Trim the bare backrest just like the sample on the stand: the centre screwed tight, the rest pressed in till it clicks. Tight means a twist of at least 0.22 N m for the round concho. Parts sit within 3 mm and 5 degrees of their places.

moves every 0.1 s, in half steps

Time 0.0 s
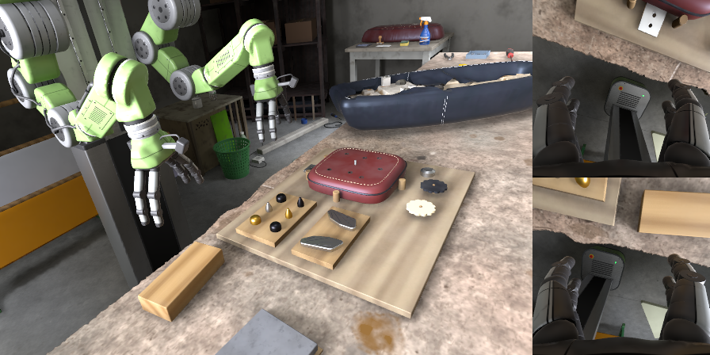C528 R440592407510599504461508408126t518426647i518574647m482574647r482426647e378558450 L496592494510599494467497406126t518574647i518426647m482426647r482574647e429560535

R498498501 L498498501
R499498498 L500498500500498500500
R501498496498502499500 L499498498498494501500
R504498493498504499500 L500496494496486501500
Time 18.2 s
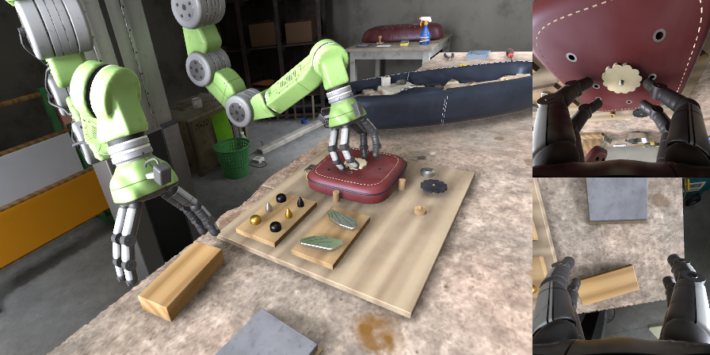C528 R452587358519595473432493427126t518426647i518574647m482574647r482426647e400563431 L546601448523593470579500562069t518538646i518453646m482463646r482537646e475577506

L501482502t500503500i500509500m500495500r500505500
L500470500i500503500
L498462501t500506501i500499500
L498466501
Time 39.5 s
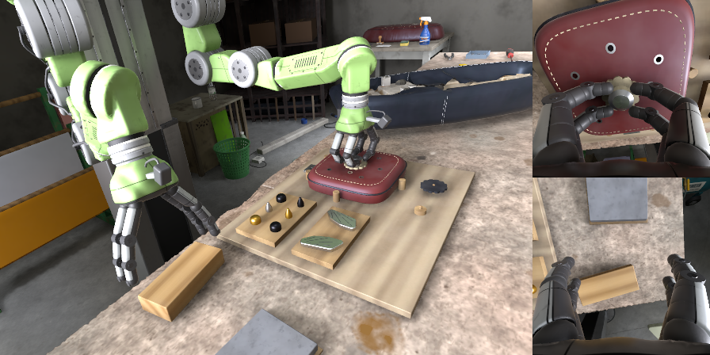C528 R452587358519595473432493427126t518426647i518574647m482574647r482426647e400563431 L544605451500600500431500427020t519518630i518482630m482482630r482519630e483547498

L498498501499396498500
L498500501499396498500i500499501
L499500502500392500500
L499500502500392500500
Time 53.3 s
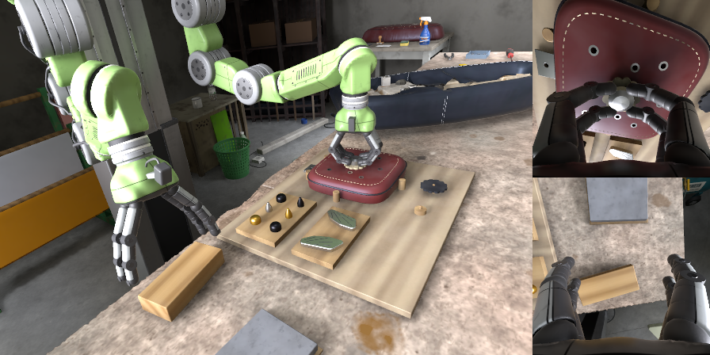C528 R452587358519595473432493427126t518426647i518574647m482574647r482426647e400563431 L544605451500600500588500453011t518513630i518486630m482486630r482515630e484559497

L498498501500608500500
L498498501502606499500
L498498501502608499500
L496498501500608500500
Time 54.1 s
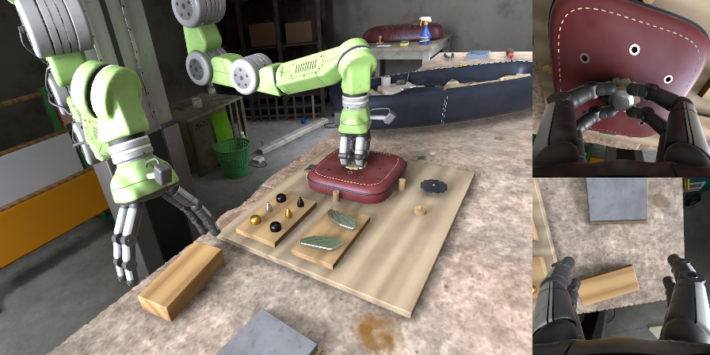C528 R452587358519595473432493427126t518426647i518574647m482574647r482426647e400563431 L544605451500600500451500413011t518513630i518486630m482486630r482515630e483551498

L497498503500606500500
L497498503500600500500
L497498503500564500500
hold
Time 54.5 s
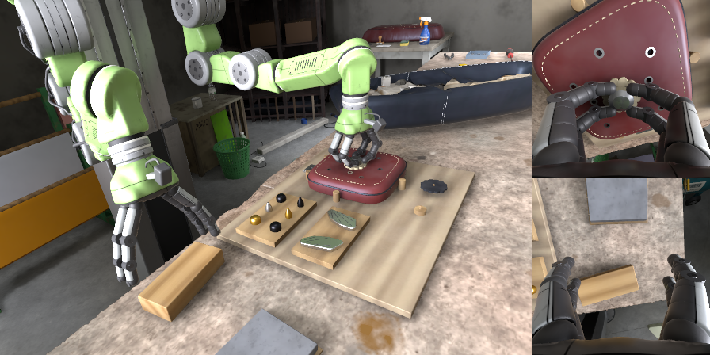C528 R452587358519595473432493427126t518426647i518574647m482574647r482426647e400563431 L544605451500600500412500453011t518513630i518486630m482486630r482515630e483548498

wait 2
Lt500498499i500505497m500505498r500494497
Lt500499500i500501500m500501500r500499500
Lt500501500i500499500m500499500r500501500
Lt500502500i500498500m500499500r500502500
L499498502t500503500i500497500m500498500r500503500
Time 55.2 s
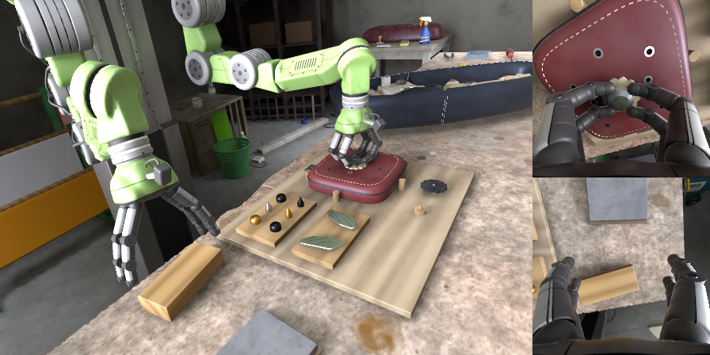C528 R452587358519595473432493427126t518426647i518574647m482574647r482426647e400563431 L544605451500600500411500455014t518515630i518485630m482484631r482516630e483548498

Lr500503500e498478501
Li500498500m500498499r500501500e499478502
hold
L498498501499476498500
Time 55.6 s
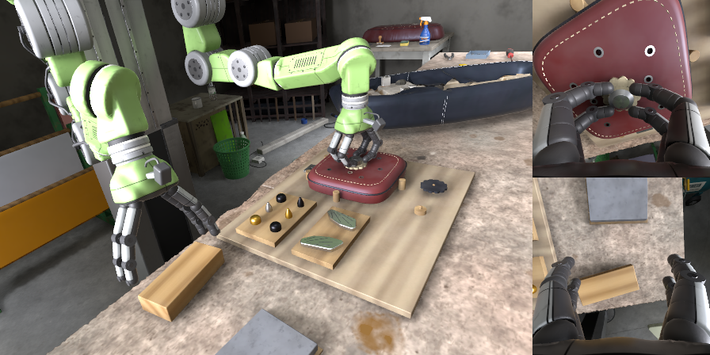C528 R452587358519595473432493427126t518426647i518574647m482574647r482426647e400563431 L544605451500600500411500454019t518517630i518482630m482483630r482518630e483546498

L498500501500434500500
L499500502500404500500t500501500
L501498502500394500500
L499498502500392500500m500500501
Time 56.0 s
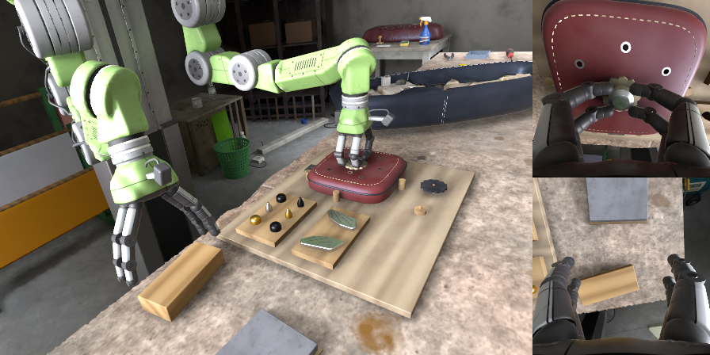C528 R452587358519595473432493427126t518426647i518574647m482574647r482426647e400563431 L544605451500600500454500411020t518518630i518482630m482482630r482518630e483549498

L499498502499392498500e502514499
L498500501499394498500
L498500501500394500500r500501500
L499498502500394500500
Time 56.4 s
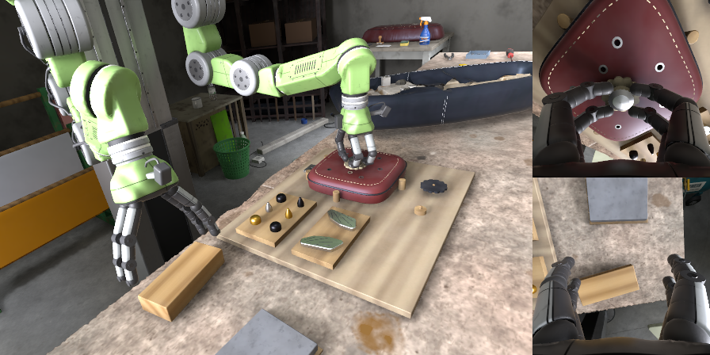C528 R452587358519595473432493427126t518426647i518574647m482574647r482426647e400563431 L544605451500600500532500405020t518518630i518482630m482482631r482518630e483553497

L499498502500392500500m500499500
L499498502500392500500
L498500501500394500500
L498500501500394500500
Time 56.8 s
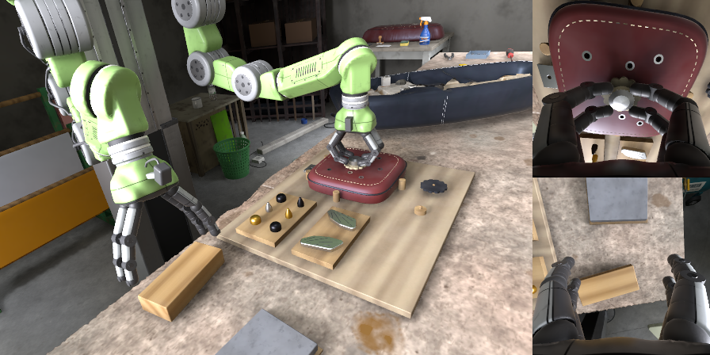C528 R452587358519595473432493427126t518426647i518574647m482574647r482426647e400563431 L544605451500600500585500448020t518518630i518482630m482481631r482519630e484557497

L498498501500392500500
L499498502500392500500
L499500502500392500500
L499500502499394498500
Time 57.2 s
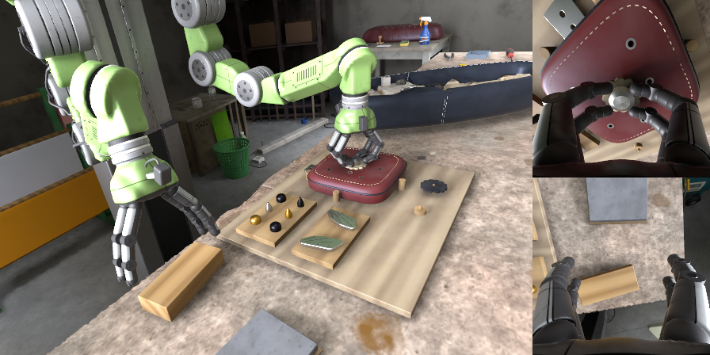C528 R452587358519595473432493427126t518426647i518574647m482574647r482426647e400563431 L544605451500600500597500525020t518518630i518482630m482481631r482519630e484561497

L500498500499394498500
L498498501500394500500
L499498502498394501500e507508496
L499500502498394501500
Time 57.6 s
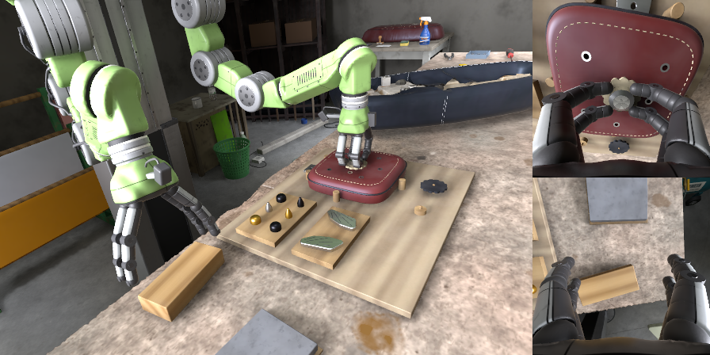C528 R452587358519595473432493427126t518426647i518574647m482574647r482426647e400563431 L544605451500600500541500591020t518518630i518482630m482481631r482519630e485564496

L499498502500392500500
L498498501500392500500
L498500501500394500500e505508496
L498500501500394500500e504502499
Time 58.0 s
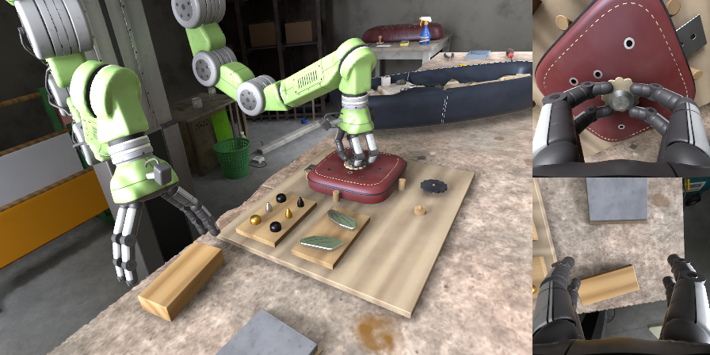C528 R452587358519595473432493427126t518426647i518574647m482574647r482426647e400563431 L544605451500600500463500593020t518518630i518482630m482481631r482519630e485566496

L499498502500394500500e502500499
L499498502498392501500e502500499
L499498502498392499500
L499498502500416500500
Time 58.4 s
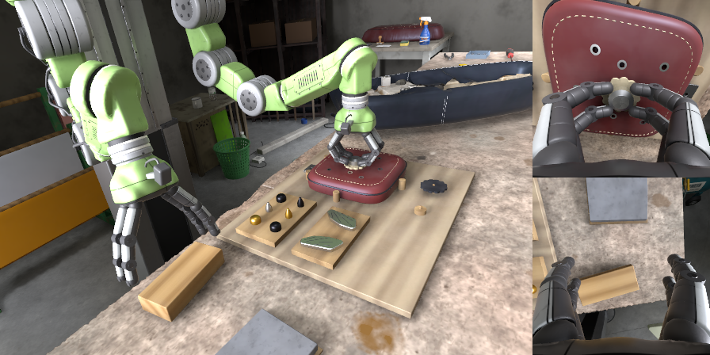C528 R452587358519595473432493427126t518426647i518574647m482574647r482426647e400563431 L544605451500600500412500548020t518518630i518482630m482481631r482519630e486567496

L498498501500458500500
hold
hold
Lt500495501i500505500m500505500r500495500
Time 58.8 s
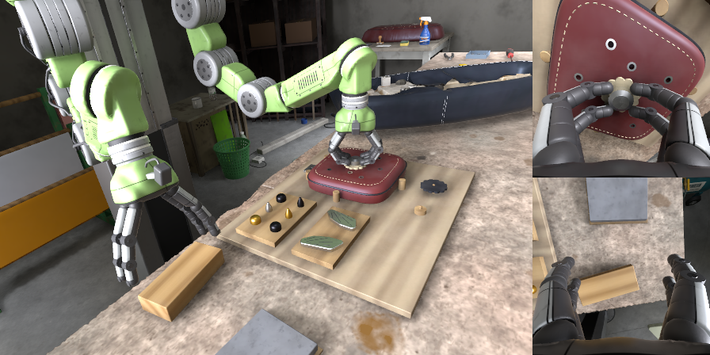C528 R452587358519595473432493427126t518426647i518574647m482574647r482426647e400563431 L544605451500600500402500521020t518518630i518482630m482481631r482519630e486568495

hold
Li500505500m500505500r500495500
L499500502t500502500i500499500m500500499r500498500
Lt500497497i500507496m500508496r500493496
Lt500492494i500515491m500515491r500486491
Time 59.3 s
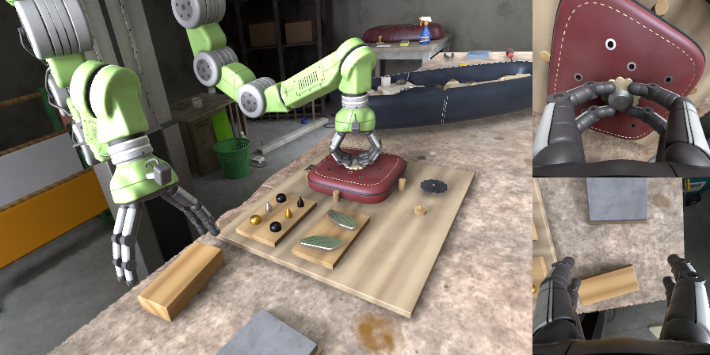C528 R452587358519595473432493427126t518426647i518574647m482574647r482426647e400563431 L544605451500600500402500521013t518515630i518485630m482485631r482515631e486568495

Lt500491495r500486492
Lt500493496m500513493
L499498502500522500500
L499498502500562500500
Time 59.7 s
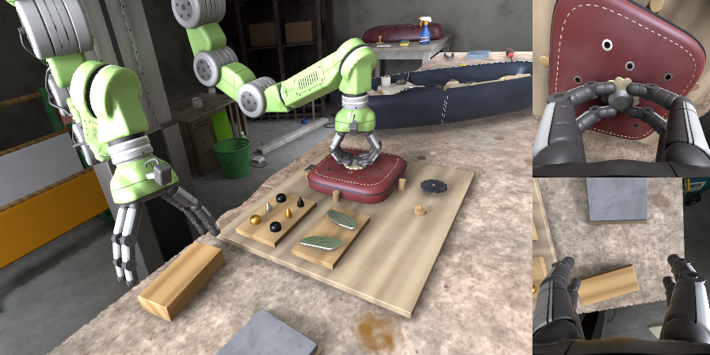C528 R452587358519595473432493427126t518426647i518574647m482574647r482426647e400563431 L544605451500600500406500533012t518513630i518486630m482486630r482515630e486568495

L499498502500592500500
L499498502500602500500i500515491m500514492r500485491
L499498502500602500500t500491495i500517490m500515491r500483490
L499498502500602500500t500490494i500519489m500517490r500482489
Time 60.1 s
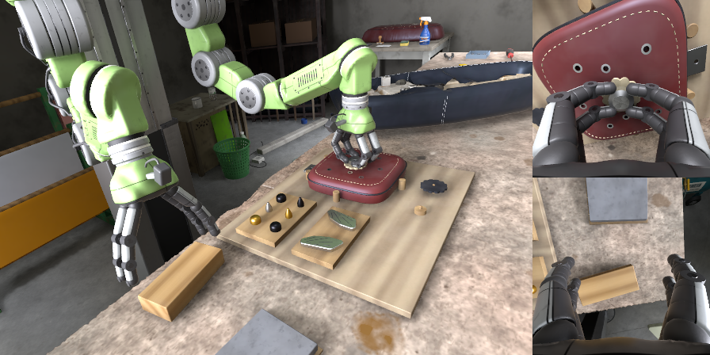C528 R452587358519595473432493427126t518426647i518574647m482574647r482426647e400563431 L544605451500600500453500588012t518513630i518486630m482486630r482514630e485565496

L499498502500602500500i500520488m500518489r500481488
L499498502500602500500
L499498502500600500500
L498498501499602498500
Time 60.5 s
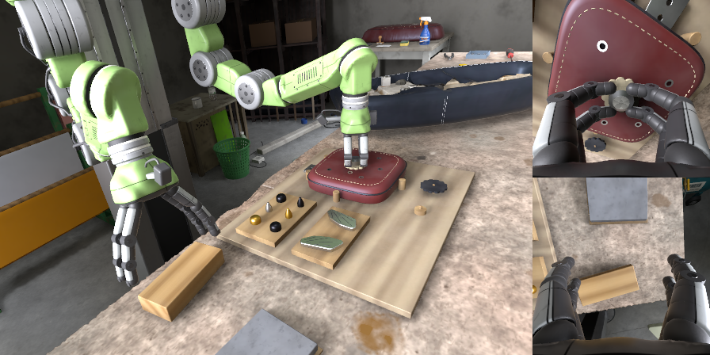C528 R452587358519595473432493427126t518426647i518574647m482574647r482426647e400563431 L544605451500600500527500596011t518513630i518486630m482486630r482515630e485562496

L498498501499602498500
L499498502500600500500
L499498502500588500500
L498498501500568500500
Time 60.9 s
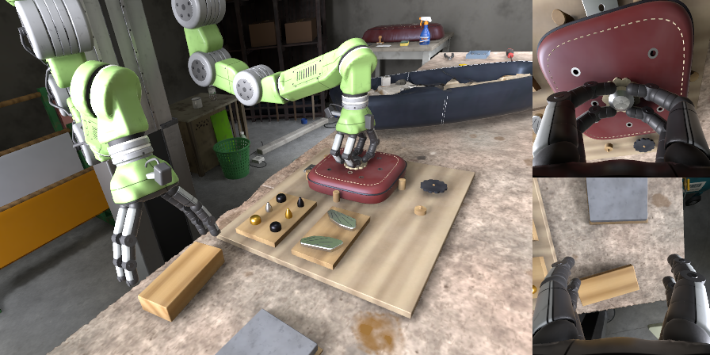C528 R452587358519595473432493427126t518426647i518574647m482574647r482426647e400563431 L544605451500600500582500558011t518513630i518486630m482486630r482515630e484559497

L498498501500554500500
L498498501500548500500t500493496i500515491m500513493r500485491
L498498501499546498500i500514491m500512493r500486491
L498498501499546498500i500515491m500513493r500485491
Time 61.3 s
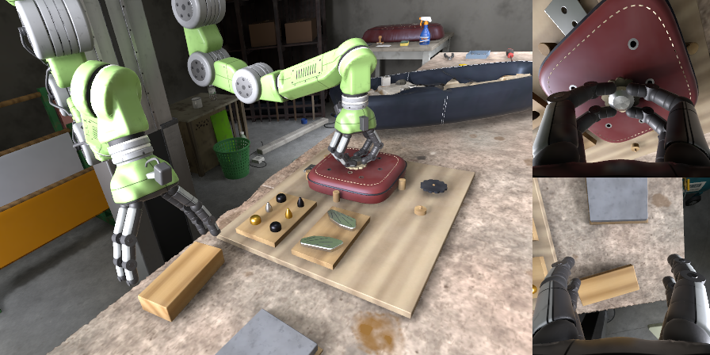C528 R452587358519595473432493427126t518426647i518574647m482574647r482426647e400563431 L544605451500600500597500525011t518513630i518486630m482487630r482515630e484558497

L498498501500546500500t500491495i500517489m500515491r500483489
L498498501500546500500t500490494i500519488m500517490r500481488
L498498501500548500500i500520487m500518489r500480487
L498498501500548500500
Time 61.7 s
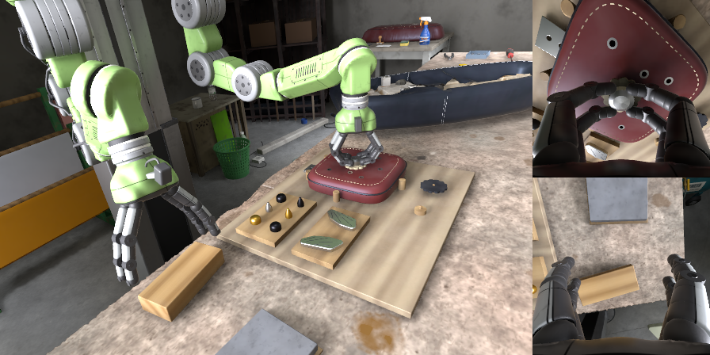C528 R452587358519595473432493427126t518426647i518574647m482574647r482426647e400563431 L544605451500600500600500495011t518513630i518486630m482487630r482515630e483556497

L498498501500548500500m500517489
L498498501500548500500
L498498501500540500500
L498498501500528500500
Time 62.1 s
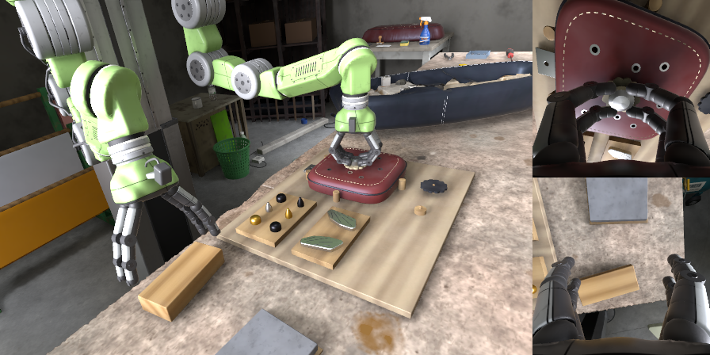C528 R452587358519595473432493427126t518426647i518574647m482574647r482426647e400563431 L544605451500600500593500462011t518513630i518486630m482487630r482515630e483555497

L498498501500522500500
L498498501500492500500
hold
hold
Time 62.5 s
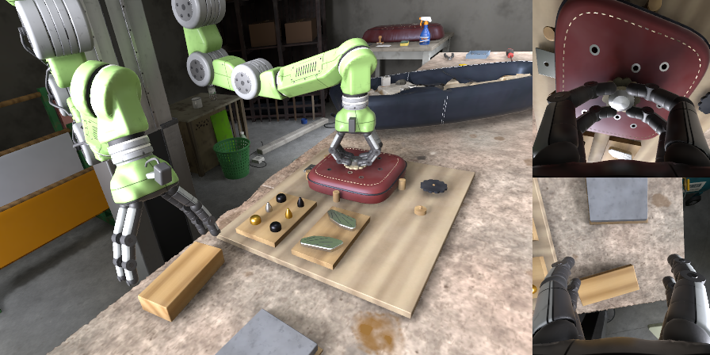C528 R452587358519595473432493427126t518426647i518574647m482574647r482426647e400563431 L544605451500600500593500464011t518513630i518486630m482487630r482515630e483555497

hold
hold
L498498501500514500500t500486491i500525482m500522485r500475482
L498498501500528500500t500485490i500526480m500523483r500474480
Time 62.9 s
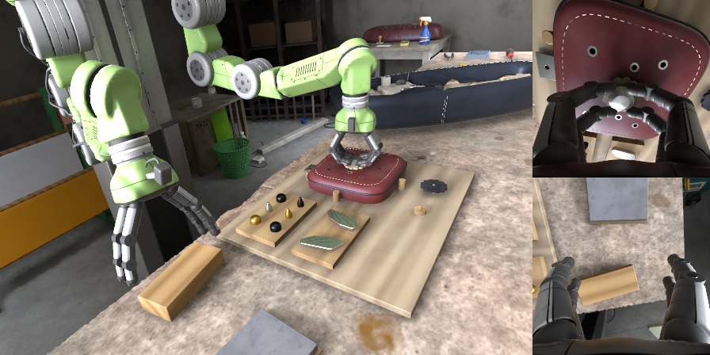C528 R452587358519595473432493427126t518426647i518574647m482574647r482426647e400563431 L544605451500600500590500457011t518513630i518486630m482487630r482515630e483555497

L498498501500522500500
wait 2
Lt500489493i500521485m500518488r500479485
Lt500496498i500508496m500507497r500492496
Lt500501500i500500501m500499500r500500501
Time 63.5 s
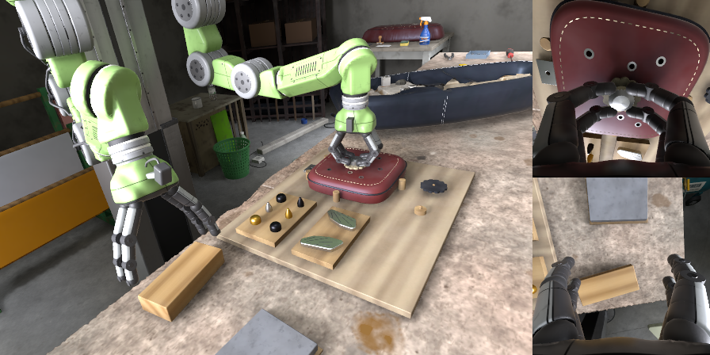C528 R452587358519595473432493427126t518426647i518574647m482574647r482426647e400563431 L544605451500600501588500452011t518513630i518486630m482487630r482515630e483554497

Lt500502500i500499500r500501500
Lt500502500i500498500m500498500r500502500
Lt500503500i500497500m500498500r500503500
Lt500505500i500495500m500494500r500505500
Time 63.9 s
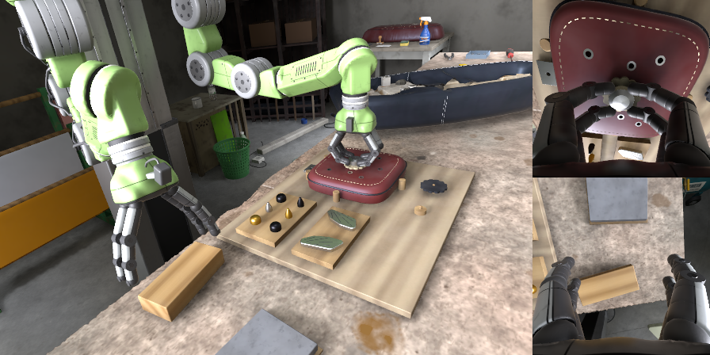C528 R452587358519595473432493427126t518426647i518574647m482574647r482426647e400563431 L544605451500600500587500451015t518515630i518484631m482485631r482516631e483554497

Lt500505500i500495500m500494500r500503500
Li500497500
Lt500501500i500499500m500498500
L499498502t500501501i500499500m500498500r500502500
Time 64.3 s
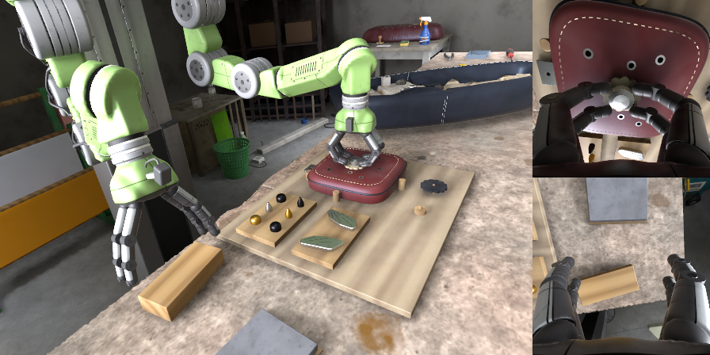C528 R452587358519595473432493427126t518426647i518574647m482574647r482426647e400563431 L544605451500600501587500451025t518520630i518480631m482480631r482520631e483554497

L499486502t500507501i500493500m500493500r500507500
L498472501t500508500i500492500m500492500r500509500
L497458497498496501500t500507500i500493500
L495456489498492501500
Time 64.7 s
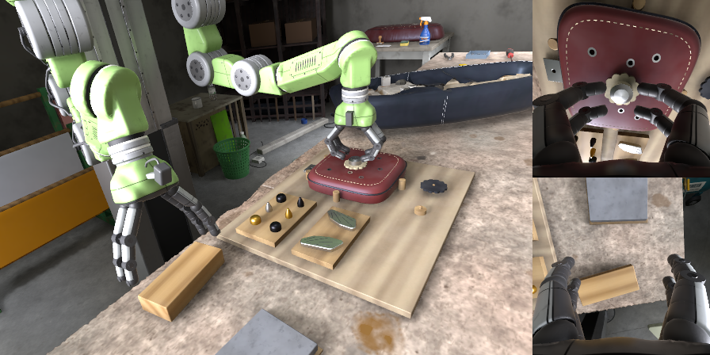C528 R452587358519595473432493427126t518426647i518574647m482574647r482426647e400563431 L544600451500600500588500452039t518528631i518473631m482472631r482528631e484552497

L489470474496482499500t500501500
L483488461494470500500
L481500454492466502500
L480502452492464500500
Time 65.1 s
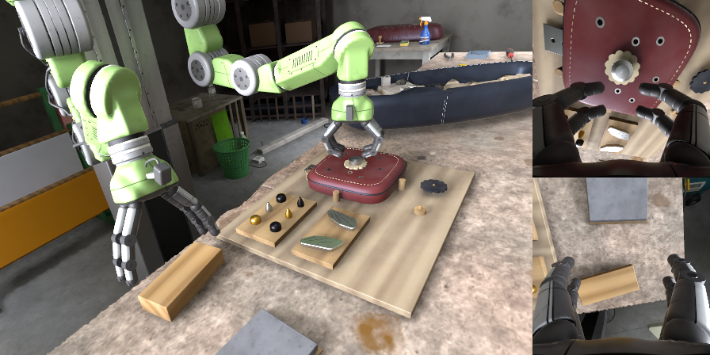C528 R452587358519595473432493427126t518426647i518574647m482574647r482426647e400563431 L541597443500600496595499469042t518529631i518471631m482471631r482529631e484552494

L480502452492464500500
L480502452490464501500
L478502452490464501500
L478502452492464500500
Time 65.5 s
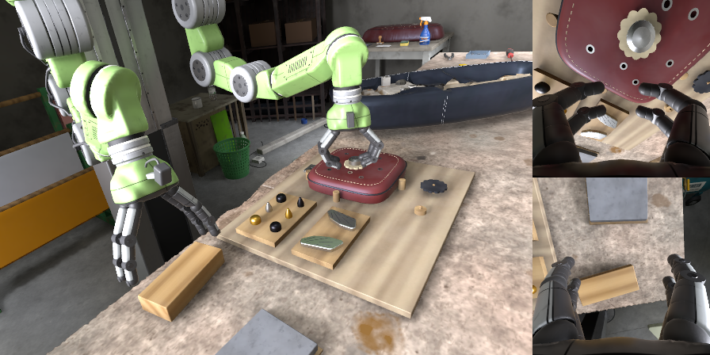C528 R452587358519595473432493427126t518426647i518574647m482574647r482426647e400563431 L537598432501600490600498496042t518529631i518471631m482471631r482529631e483556490

L480504452492464500500
L480504452490464501500
L480502452490464501500
L478502452489464499500
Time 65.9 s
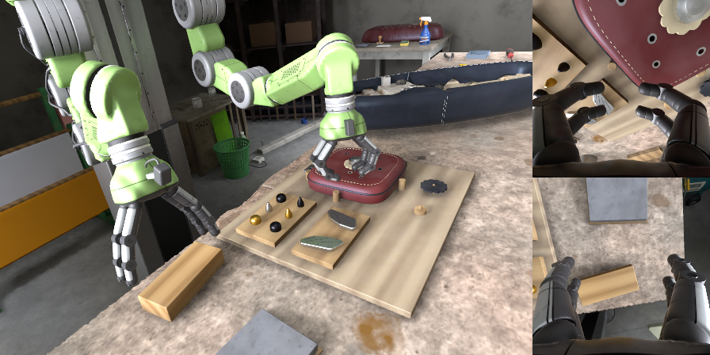C528 R452587358519595473432493427126t518426647i518574647m482574647r482426647e400563431 L532598421504599485597500523042t518529631i518471631m482471631r482529631e482558486

L479502454491464496500
L477502455493462496500
L477502455493462496500
L477502457492464494500
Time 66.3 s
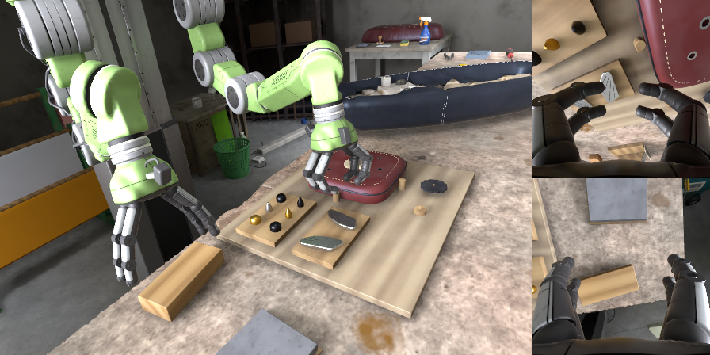C528 R452587358519595473432493427126t518426647i518574647m482574647r482426647e400563431 L528599410511598482587499549042t518529631i518471631m482471631r482529631e479561482

L477504457494464493500
L477504457494464493500
L477502457494464493500
L477502457492464494500
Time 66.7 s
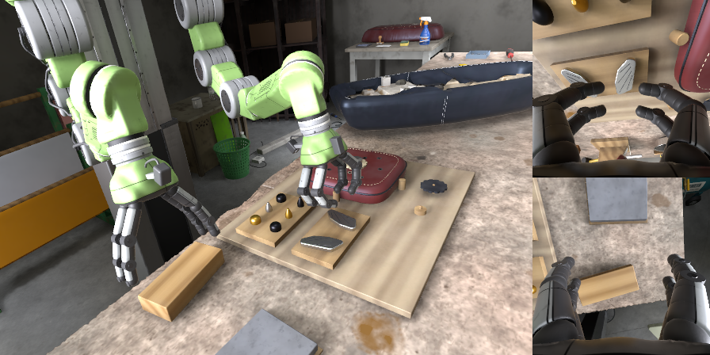C528 R452587358519595473432493427126t518426647i518574647m482574647r482426647e400563431 L524600402520596482573498568042t518529631i518471631m482471631r482529631e475561477

L479502456492464494500
L479502456494464493500
L477502457494464493500
L478504458494466493500
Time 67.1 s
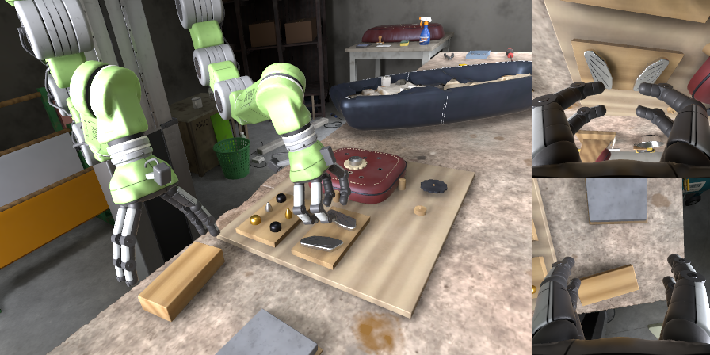C528 R452587358519595473432493427126t518426647i518574647m482574647r482426647e400563431 L519601390530594485549498587042t518529631i518471631m482471631r482529631e472559469

L482508466495470495500
L487512477495476495500
L492518488
L495520495
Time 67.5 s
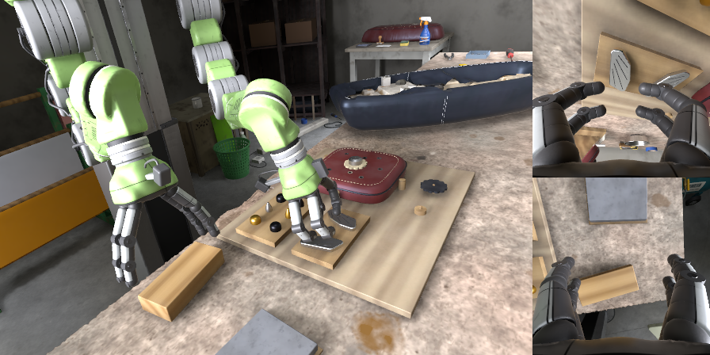C528 R452587358519595474432493427126t518426647i518574647m482574647r482426647e400563431 L516604384535593488533499594042t518529631i518471631m482471631r482529631e470557464

L498512501498500501500
hold
hold
hold
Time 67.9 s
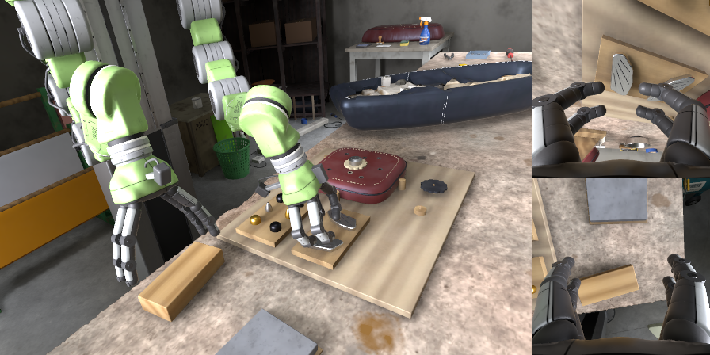C528 R452587358519595474432493427126t518426647i518574647m482574647r482426647e400563431 L516606384535593488533500594042t518529631i518471631m482471631r482529631e470558464

hold
hold
L501498504
hold
L501498504
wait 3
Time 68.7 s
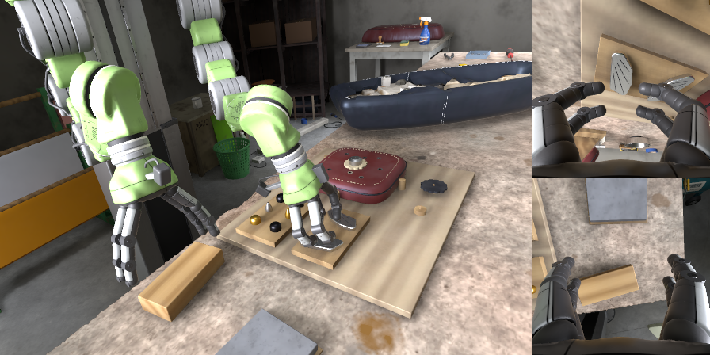C528 R452587358519595474432493427126t518426647i518574647m482574647r482426647e400563431 L516606384535593488533500594042t518529631i518471631m482471631r482529631e470558464

L499506502
L499516502500502500500
L499522502
L501522502500502500500
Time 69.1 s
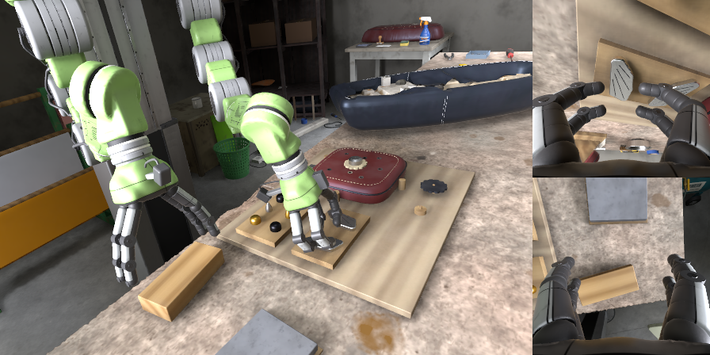C528 R452587358519595474432493427126t518426647i518574647m482574647r482426647e400563431 L516610384535593488534500594042t518529631i518471631m482471631r482529631e470559465

L501520502
L499518504
L499510504
hold
hold
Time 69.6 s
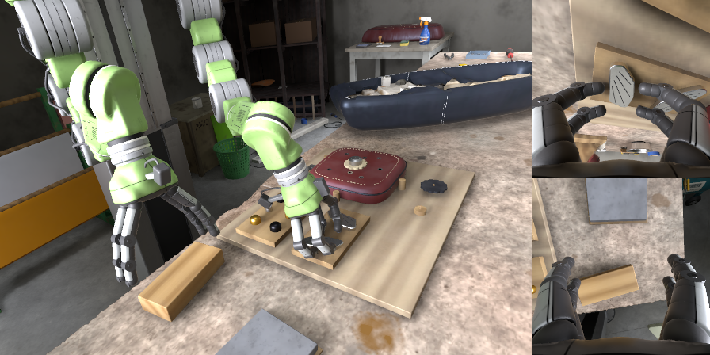C528 R452587358519595473432493427126t518426647i518574647m482574647r482426647e400563431 L516612384535593487534500594042t518529631i518471630m482471631r482529631e470560465

Lt500496500i500503500m500503500r500497500
Lt500494500i500505500m500505500r500495500
Lm500505500r500495500
Lt500497500i500505500m500505500r500495500
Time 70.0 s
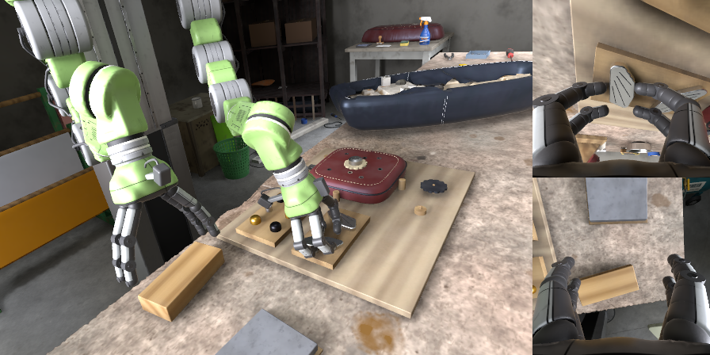C528 R452587358519595474432493427126t518426647i518574647m482574647r482426647e400563431 L516613384534593487534500594034t518524631i518474630m482476631r482525631e470560465

Li500505500m500505500r500495500
Lt500498500m500505500r500495500
Lt500498500i500505500m500505500r500495500
Lt500502500i500499500m500505500r500495500
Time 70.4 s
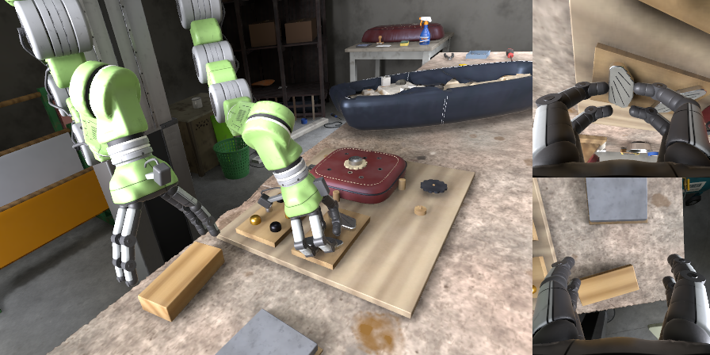C528 R452587358519595474432493427126t518426647i518574647m482574647r482426647e400563431 L516613384534593487534500594029t518522631i518477630m482482631r482519631e470560465

Li500499500m500505500r500495500
Lm500505500r500495500
Lm500505500r500495500
Lm500505500r500495500
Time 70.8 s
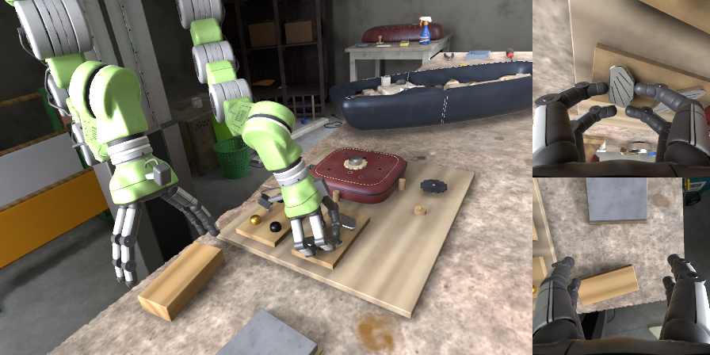C528 R452587358519595474432493427126t518426647i518574647m482574647r482426647e400563431 L516613384534593488534500594031t518524630i518477630m482487631r482514631e470560465

Lm500505500r500495500
Lm500505500r500495500
Lm500505500r500495500
Lm500505500r500495500
